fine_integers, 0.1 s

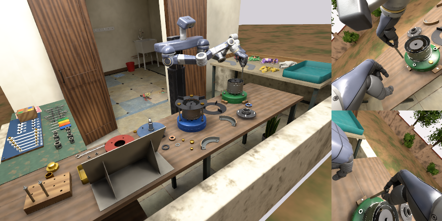R 486 315 290, 5 3 -100, 86 50 6, 0, tips 16 38 124, 16 58 125, 6 45 63, -10 43 56, -22 41 51. L 370 411 293, -1 0 -100, -100 9 1, 16, tips 15 -25 124, 15 -68 126, 6 -44 75, -10 -40 66, -22 -39 60. Base. Camera 1525 -1145 782, -76 45 -47, 54 83 -9
48619,31494,29046,15561,26913,846,0,1566,3760,12426,1589,5759,12523,649,4469,6312,-1000,4333,5567,-2166,4132,5087,36990,41137,29315,21151,-23149,-23,1614,1472,-2498,12410,1545,-6848,12563,630,-4374,7450,-991,-4028,6622,-2151,-3881,5971,0,0,0

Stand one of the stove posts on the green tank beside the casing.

47987,30868,24611,15570,26924,854,10,1673,4853,12032,1780,4602,12127,643,4421,6310,-1031,4278,5583,-2126,4131,5090,36957,41158,29322,21160,-23156,-33,1569,1487,-2502,12411,1534,-6844,12563,626,-4392,7460,-993,-4031,6639,-2106,-3877,5951,4,-15,2
